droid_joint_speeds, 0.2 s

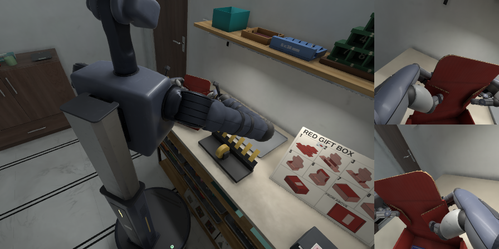R joints 49 47 -71 95 57 -16 75, 597 -84 162, 6 84 -53, 100 -7 0, 12, tips 14 32 124, 21 59 125, 6 58 124, -11 43 56, -22 42 51. L joints 59 42 -80 91 64 -14 72, 609 37 176, 0 -85 -52, -100 0 0, 2, tips 14 -38 123, 24 -56 125, 4 -55 124, -10 -43 57, -22 -41 52. Torso joints 781. Base. Camera -355 -392 807, 68 30 -67, 42 -91 2

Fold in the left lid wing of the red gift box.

[-0.15, 0.06, 0.13, 0.15, -0.18, -0.06, 0.12, 0.52, 0.003, -0.104, 0.001, 0.007, 0.100, -0.003, -0.001, 0.098, 0.002, 0.001, -0.006, 0.022, -0.002, -0.005, 0.014, 0.00, 0.00, 0.00, 0.00, 0.00, 0.00, 0.00, 1.00, 0.000, 0.000, 0.000, 0.000, 0.000, 0.000, 0.000, 0.000, 0.000, 0.000, 0.000, 0.000, 0.000, 0.000, 0.000, 0.000, 0.000, 0.000, 0.00]
